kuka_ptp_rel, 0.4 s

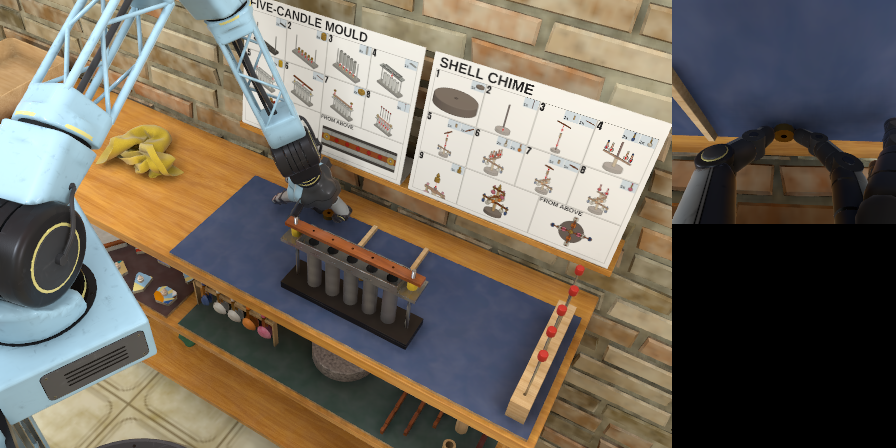R joints -37 57 -22 116 -43 -23 -39, 708 218 34, 39 16 -91, -38 93 0, 24, tips 0 -25 176, 30 125 157, 0 23 179, -30 125 157. Torso joints 595. Camera 79 -702 1078, 42 58 -70, 82 -57 1

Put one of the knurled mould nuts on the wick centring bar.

PTP_REL {A1 -0.03, A2 -0.32, A3 0.03, A4 0.19, A5 -0.10, A6 0.14, A7 0.04}
GRIP(8.4)
SET_thumb({thumb_x 0.0, thumb_y 3.2, thumb_z -0.3})
SET_index({index_x 0.0, index_y -10.2, index_z 8.3})
SET_middle({middle_x 0.0, middle_y -4.3, middle_z -0.5})
SET_ring({ring_x 0.0, ring_y -10.3, ring_z 8.3})
